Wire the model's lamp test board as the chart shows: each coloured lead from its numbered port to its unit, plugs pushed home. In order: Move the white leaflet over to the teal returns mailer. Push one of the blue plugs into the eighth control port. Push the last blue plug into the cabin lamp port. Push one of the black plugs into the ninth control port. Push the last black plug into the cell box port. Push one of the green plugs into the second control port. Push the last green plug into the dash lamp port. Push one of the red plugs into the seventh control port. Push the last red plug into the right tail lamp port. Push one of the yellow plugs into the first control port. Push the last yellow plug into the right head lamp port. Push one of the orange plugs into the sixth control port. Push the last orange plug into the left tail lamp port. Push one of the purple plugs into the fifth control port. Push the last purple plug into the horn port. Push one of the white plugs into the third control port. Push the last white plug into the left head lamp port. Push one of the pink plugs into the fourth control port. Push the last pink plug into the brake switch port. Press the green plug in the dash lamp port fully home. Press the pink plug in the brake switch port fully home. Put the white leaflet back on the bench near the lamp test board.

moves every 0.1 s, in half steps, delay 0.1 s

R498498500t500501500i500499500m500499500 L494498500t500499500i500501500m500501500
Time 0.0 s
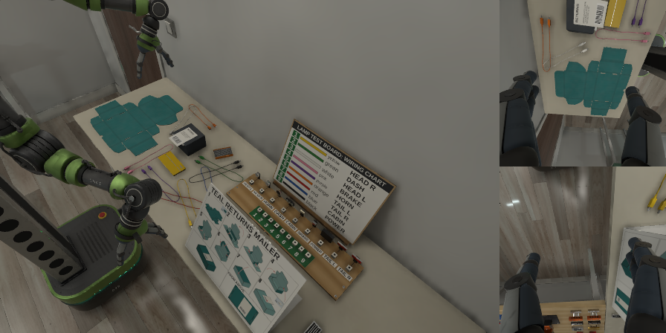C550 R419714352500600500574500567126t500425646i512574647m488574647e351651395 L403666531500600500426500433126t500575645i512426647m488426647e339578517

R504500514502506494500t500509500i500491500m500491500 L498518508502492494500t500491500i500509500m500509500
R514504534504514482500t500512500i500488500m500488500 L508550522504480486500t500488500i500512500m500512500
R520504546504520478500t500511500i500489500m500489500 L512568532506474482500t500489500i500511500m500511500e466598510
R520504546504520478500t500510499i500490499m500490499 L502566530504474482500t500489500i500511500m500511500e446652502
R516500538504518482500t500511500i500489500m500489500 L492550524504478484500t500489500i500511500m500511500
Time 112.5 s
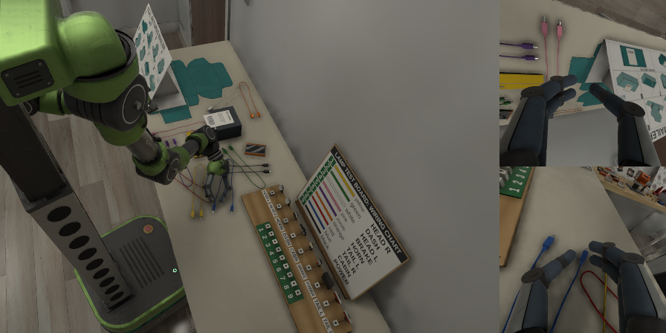C553 R493800435499547412412458479018t500482646i512517647m488517646e451718414 L423767524516588545449468580018t500518645i512483646m488483646e338714473

R488526475
R494520485
R498516494
R499514498t500499500
Rt500497501
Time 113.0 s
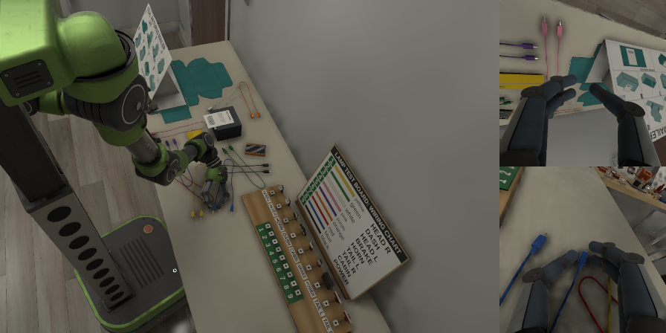C553 R491804431499547412412458479015t500485645i512517647m488517646e451718413 L423767524516588545449468580018t500518645i512483646m488483646e338714473

hold
R495510498t500494502
Rt500492502
Rt500491503
Rt500490503
Rt500490503
R497508497t500489503
R497506497t500488503
Rt500487504
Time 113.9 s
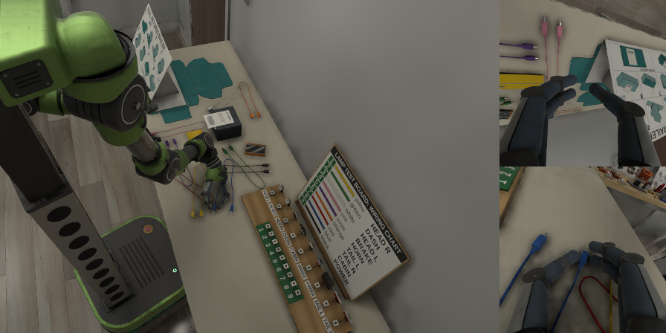C553 R491804431499546411411459480014t500486644i512517647m488517646e451718414 L423767524516588545449468580018t500518645i512483646m488483646e338714473

Rt500487504
Rt500487504
Rt500486504
hold
Rt500486504
Rt500499501m500491500
Rt500508500m500482493
Rt500518495m500482492
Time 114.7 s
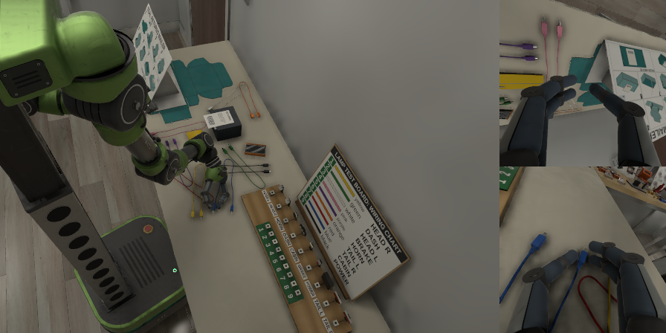C553 R491804432499547411411458479013t500485645i512517647m488513647e451718414 L423767524516588545449468580018t500518645i512483646m488483646e338714473

Rm500485492
Rt500514495m500481490
Rt500513496m500480490
hold
Rt500514495
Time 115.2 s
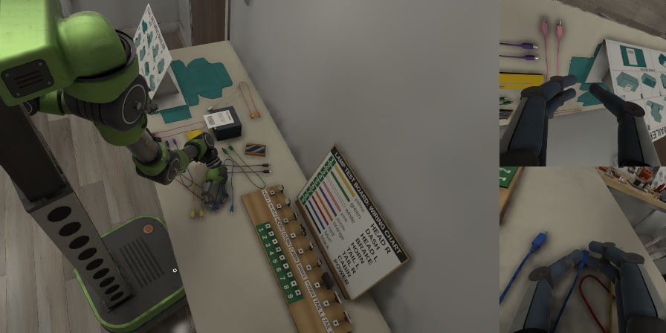C553 R491805432498547412412458479005t500492645i512517647m488511645e451718414 L423767524516588545449468580018t500518645i512483646m488483646e338714473

hold
hold
R496488495
R496468495
R499440496
R501414502
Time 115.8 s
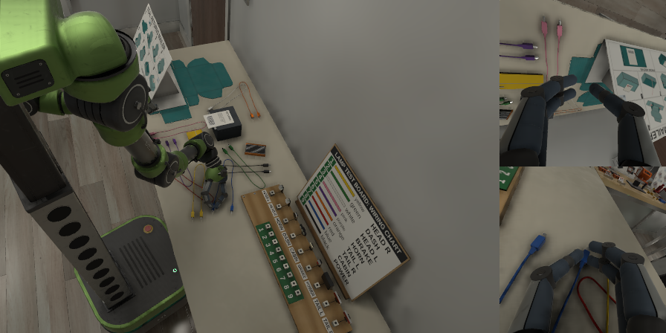C553 R491802431498547412412458479005t500492646i512517647m488512645e451719412 L423767524516588545449468580018t500518645i512483646m488483646e338714473

R505394517503506492500
R510382537508510486500
R515374554513512480500
R518370562516512476500
R517370566518508476500
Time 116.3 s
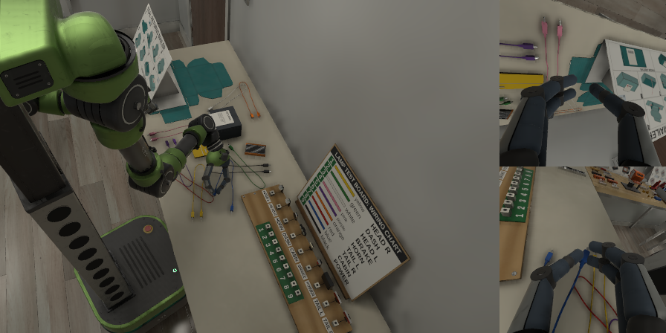C553 R493782437498552415408465481005t500493646i512517647m488512645e448720405 L423767524516588545449468580018t500518645i512483646m488483646e338714473

R517370566520502475500
R516370567522496474500
R515370565524490473500
R515370565527484475500
R514370563527480475500
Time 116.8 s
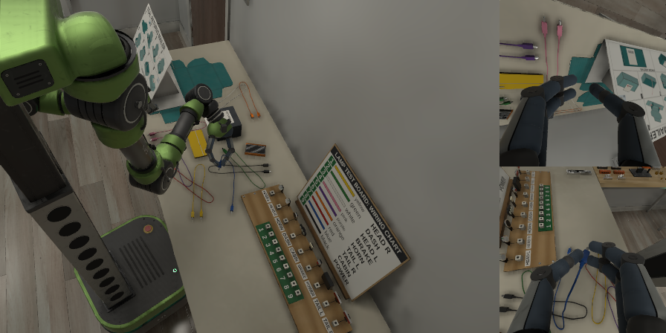C553 R496757451508564424404484476005t500493646i512517647m488512645e447720407 L423767524516588545449468580018t500518645i512483646m488483646e338714473

R512368564527476475500
R512368562527472475500
R510370558527470475500
R509376555525470477500
R508386548524470478500
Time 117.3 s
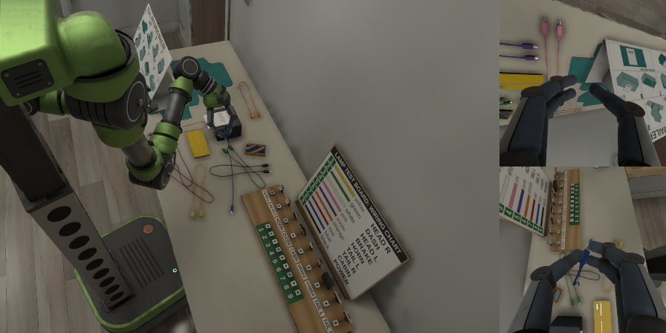C553 R499732464532574440409506459005t500493646i512517647m488512645e447720410 L423767524516588545449468580018t500518645i512483646m488483646e338714473

R506396543522472480500
R504406537519476482500
R504416533518478484500
R504426531514482486500
R505434528513484489500
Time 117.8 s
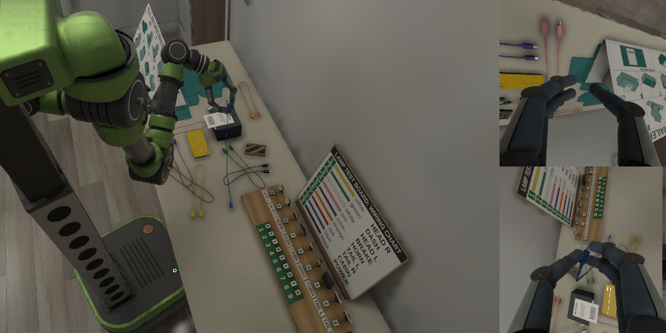C553 R501713473550576458419523446005t500493646i512517647m488512645e446719413 L423767524516588545449468580018t500518645i512483646m488483646e338714473

R504442526511486489500
R502448523512486491500
R502454521510486492500
R503460518508488493500
R501472513506492493500
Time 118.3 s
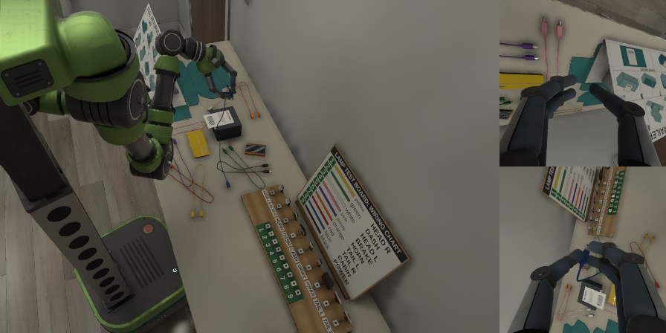C553 R502702478558575469427533440005t500493646i512517647m488512645e446718416 L423767524516588545449468580018t500518645i512483646m488483646e338714473

hold
hold
hold
hold
hold
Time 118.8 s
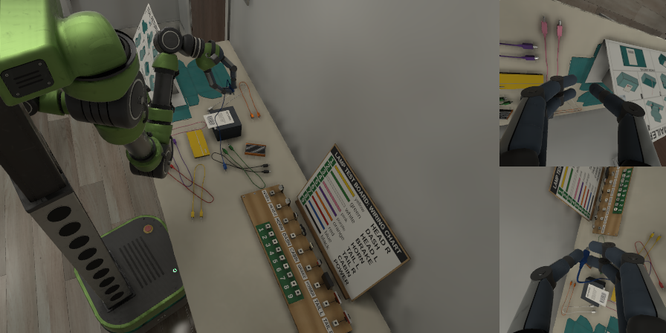C553 R502700480561574472429535439005t500493646i512517647m488512645e446718417 L423767524516588545449468580018t500518645i512483646m488483646e338714473

hold
hold
hold
hold
hold
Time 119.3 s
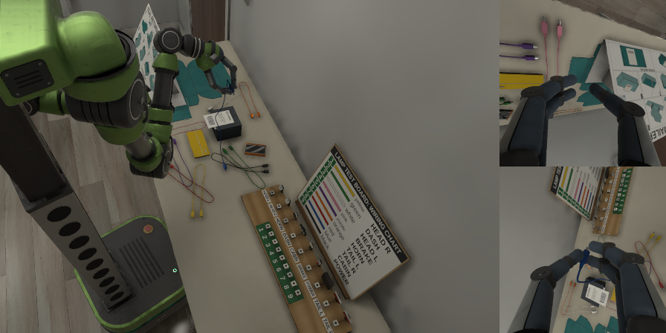C553 R502700480561574472429535439005t500493646i512517647m488512645e446718417 L423767524516588545449468580018t500518645i512483646m488483646e338714473

hold
hold
hold
hold
R520514464498512507500
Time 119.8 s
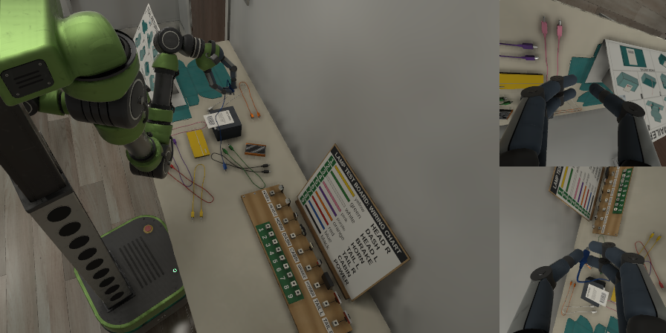C553 R502700480561574472429535439005t500493646i512517647m488512645e446718417 L423767524516588545449468580018t500518645i512483646m488483646e338714473

R540530433495524515500
R557546404494536522500
R559552393494540524500
R555554388497540525500
R550554386499542524500
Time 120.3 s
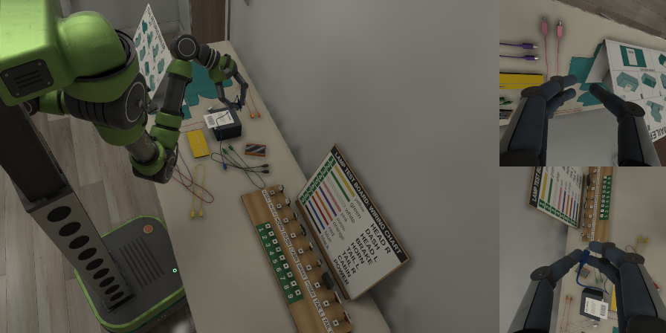C553 R510707466546579460416525452005t500493646i512517647m488512645e449718414 L423767524516588545449468580018t500518645i512483646m488483646e338714473

R543554386502542521500
R538556384503544518500
R533558382503544514500
R528560381504544511500
R520564381505544502500
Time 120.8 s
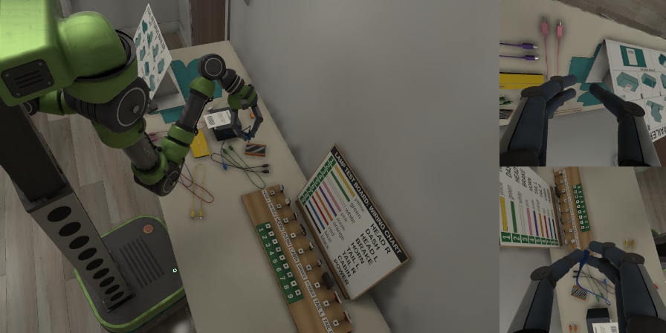C553 R519718444522585452403513479005t500493646i512517647m488512645e451720406 L423767524516588545449468580018t500518645i512483646m488483646e338714473

R507566386504540494500
R482564404499534481500
R456556427493524471500
R433544462483510464500
R427532488479500463500
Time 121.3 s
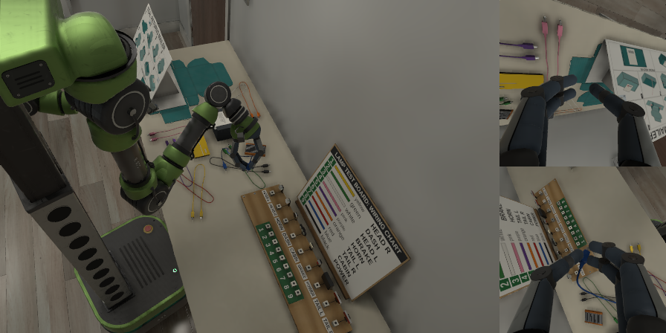C553 R517730424517584448402521503005t500493646i512517647m488512645e444722393 L423767524516588545449468580018t500518645i512483646m488483646e338714473

R442520501483496472500
R467510502489496483500
hold
hold
hold
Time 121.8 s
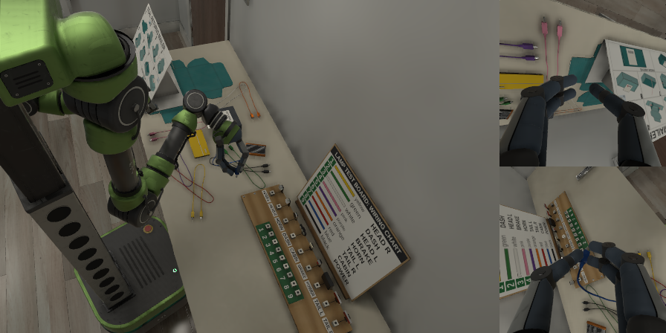C553 R509734424530575441407536498005t500493646i512517647m488512645e438722383 L423767524516588545449468580018t500518645i512483646m488483646e338714473

hold
hold
hold
R498500501
hold
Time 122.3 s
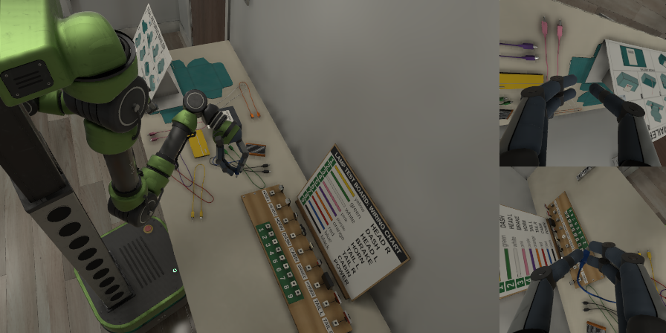C553 R509734424530575441407536498005t500493646i512517647m488512645e438722383 L423767524516588545449468580018t500518645i512483646m488483646e338714473

R498500501
hold
hold
B497497500
B491488501
B481476501
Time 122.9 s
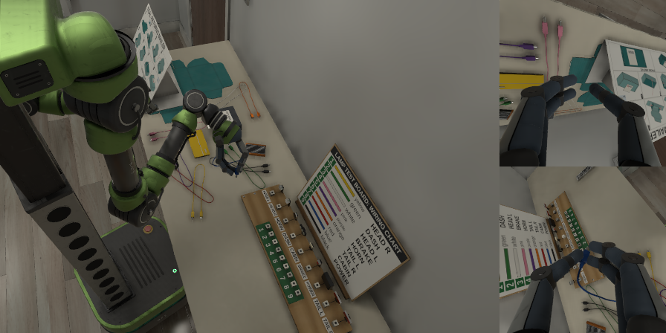C553 R509734424530575441407536498005t500493646i512517647m488512645e438722382 L423767524516588545449468580018t500518645i512483646m488483646e338714473

B472464501
B466456501
B464453501
B465456501
L500502504 B470462501
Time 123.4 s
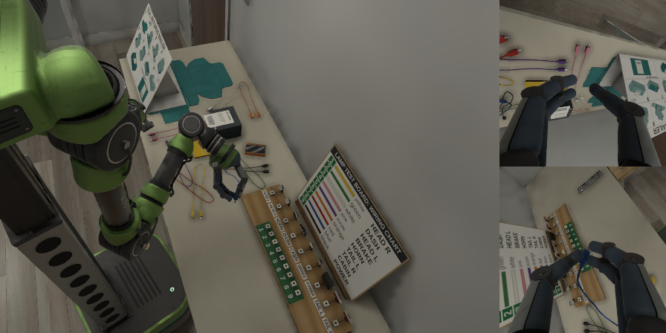C553 R508734397530575441407536498005t500493646i512517647m488512645e437722359 L422766497516587546449468580018t500518645i512483646m488483646e337714451

B479473501
B490486501
hold
hold
R500500506
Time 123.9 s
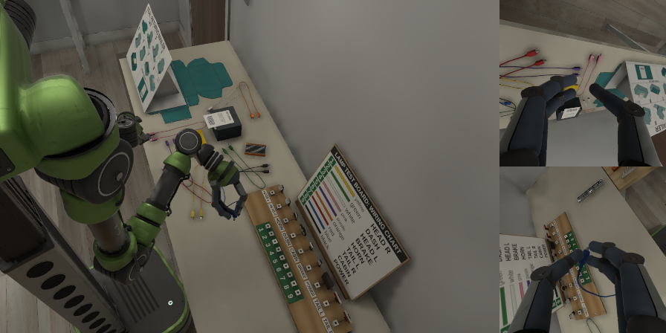C553 R508734386531575441407536498005t500493646i512517647m488512645e438722345 L421767486516587546448468579018t500518645i512483646m488483646e337714434

hold
hold
hold
hold
hold
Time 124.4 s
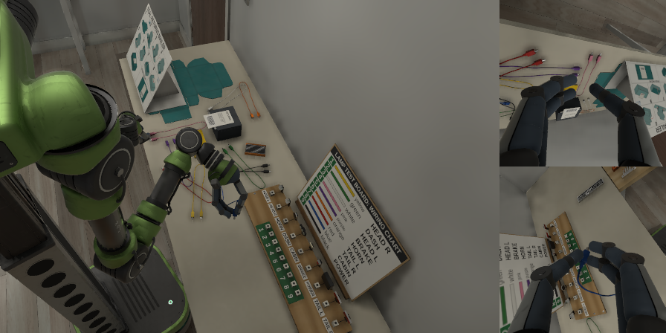C553 R508734387530575441407536498005t500493646i512517647m488512645e437722345 L422767486516588546448468579018t500518645i512483646m488483646e337714435

hold
hold
hold
hold
hold
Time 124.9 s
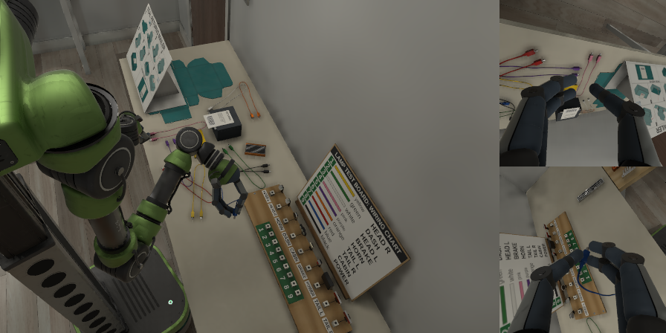C553 R508734387530575441407536498005t500493646i512517647m488512645e438722345 L422767486516588545448468579018t500518645i512483646m488483646e337714435

R524520484512508493500
R549540472523516489500
R571562461534524482500
R579570456538526481500
R584576452539526480500
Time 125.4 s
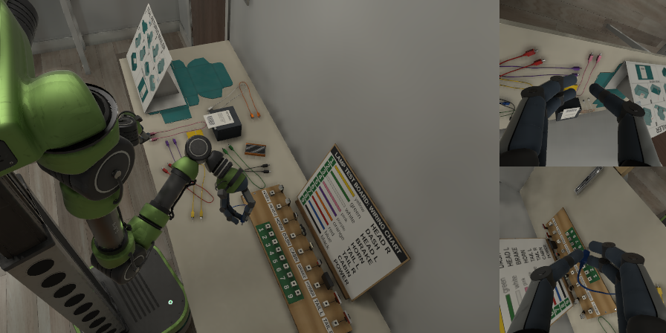C553 R515740383530580448409541510005t500493646i512517647m488512645e436722344 L422767486516588545448468579018t500518645i512483646m488483646e337714435

R588580450541526478500
R589582448541526478500
R590582445541526478500
R591580443541526478500
R590578439541526478500
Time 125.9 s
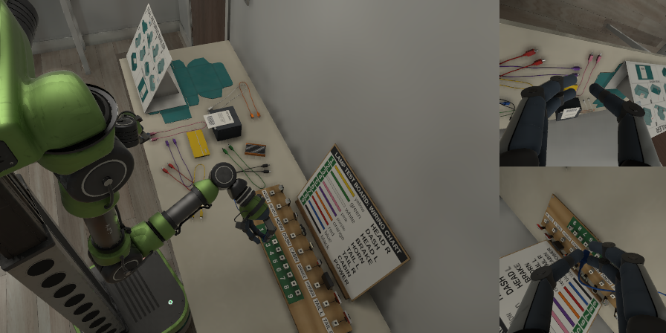C553 R533756374533587465420546538005t500493646i512517647m488512645e434722345 L422767486516588545448468579018t500518645i512483646m488483646e337714435

R585576437541526478500
R579574434541526478500
R574570437541526478500
R570564438541526478500
R561560442541526478500
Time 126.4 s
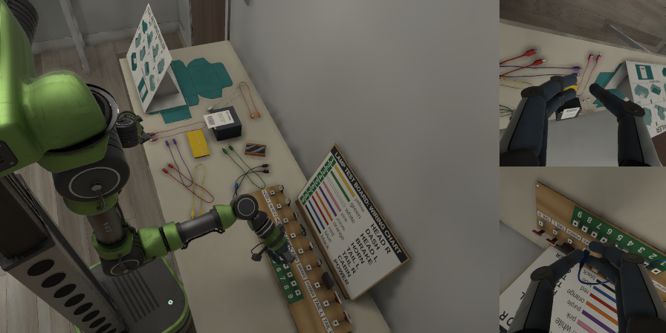C553 R549771363541590483435542563005t500493646i512517647m488512645e436722349 L422767486516588545448468579018t500518645i512483646m488483646e337714435

R550560448539524480500
R535568463528518485500
R518576480
R505574491
R499560498
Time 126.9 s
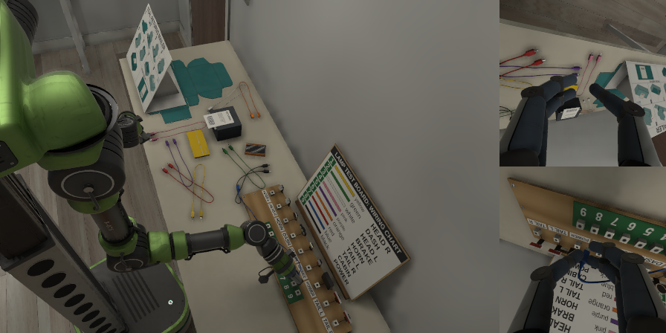C553 R558784355548587495448533579005t500493646i512517647m488512645e440722351 L422767486516588546448468579018t500518645i512483646m488483646e337714435

R497538499
R497520499
hold
hold
hold
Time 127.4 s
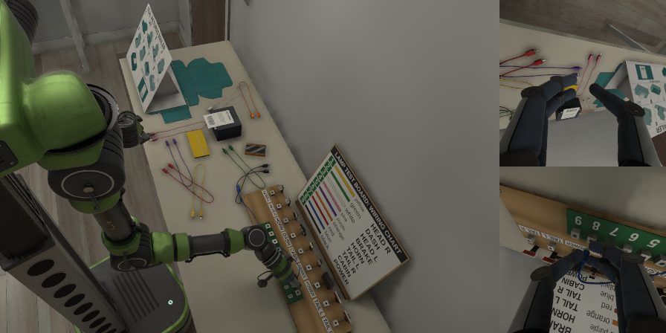C553 R558791355549587495448533579005t500493646i512517647m488512645e442722352 L422767486516588546448468579018t500518645i512483646m488483646e337714435

hold
hold
hold
R500498500
hold
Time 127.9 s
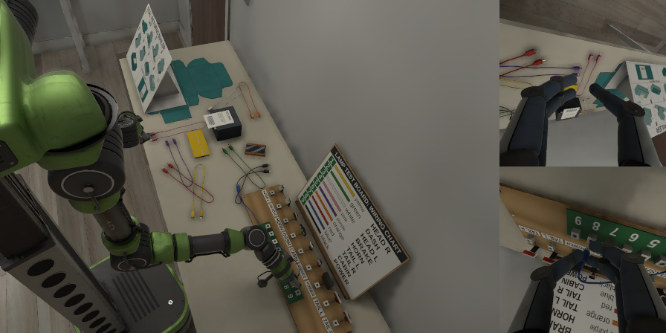C553 R558791355549587495448533579005t500493646i512517647m488512645e442722352 L422767486516588546448468579018t500518645i512483646m488483646e337714435

hold
R499506503501500502500
R497512503501500504500
R496518501
R498518501
R499518498
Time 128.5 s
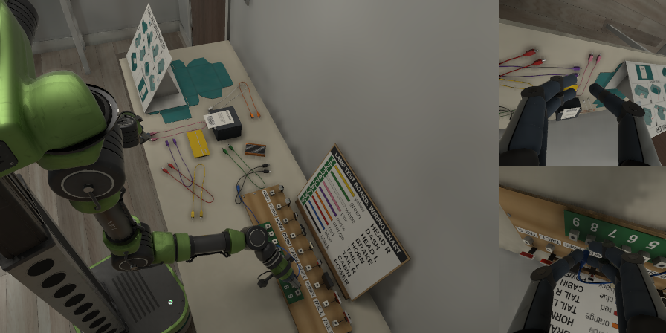C553 R558792356547588495448532579005t500493646i512517647m488512645e443722352 L422767486516588546448468579018t500518645i512483646m488483646e337714435

R499516498
R499516498
R497516499
R499516498
R499516496
